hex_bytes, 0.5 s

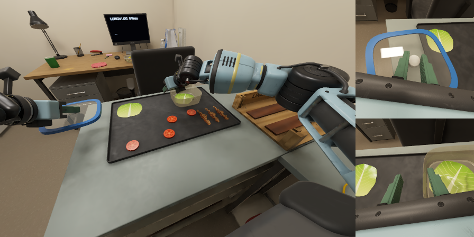R -39 279 550, -41 65 64, 84 0 54, 50. L -368 246 329, 2 59 81, 100 0 -2, 22. Base. Head -22 41. Camera 377, 0 66 75, 100 0 0

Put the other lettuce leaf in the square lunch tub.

89E2BB92284486D7C18B0800800800800800800DFB800800800800800
